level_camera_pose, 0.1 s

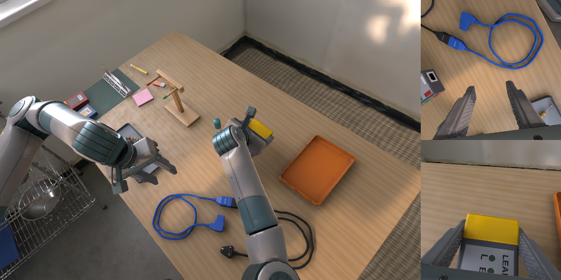R 63 755 501, 37 73 58, 72 16 -67, 82. L -232 652 309, 23 96 14, -91 27 -33, 54. Camera 1588, -12 84 53, 99 14 0
R516689375537573558572516433082 L442663327523596514409527467054

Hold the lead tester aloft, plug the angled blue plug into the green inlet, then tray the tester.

R517687365526569567568536436072 L443664326522596516408526469054
